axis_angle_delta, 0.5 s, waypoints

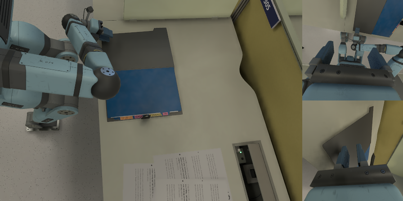R 468 16 46, 85 0 -53, 53 5 85, 23. L 551 79 460, 0 0 -100, 0 -100 0, 94. Camera 487 -632 899, 15 33 -93, 98 -13 11

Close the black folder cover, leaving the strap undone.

right position: 0.2 0.0 -0.6; rotation: 0.91 0.31 0.29 0.2
left position: 0.0 0.0 0.0
